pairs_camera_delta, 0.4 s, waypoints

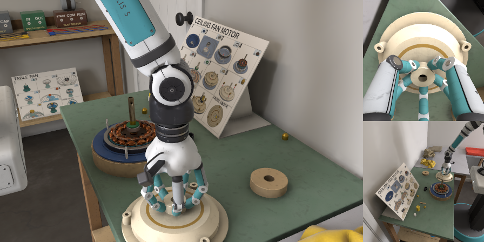R -15 157 691, 1 89 46, -18 -45 88, 34, tips 0 -25 145, 24 -8 147, 14 20 145, -15 21 146, -25 -8 146. Base. Camera 511, -1 -89 -46

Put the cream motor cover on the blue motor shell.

position x=+1 y=-22 z=-12 grip=-15 thumb thumb_x=+0 thumb_y=+14 thumb_z=-7 index index_x=-23 index_y=+7 index_z=-13 middle middle_x=-11 middle_y=-16 middle_z=-10 ring ring_x=+13 ring_y=-19 ring_z=-11 little little_x=+22 little_y=+7 little_z=-12 | base forward=+0 left=+0 turn_left=+0.0
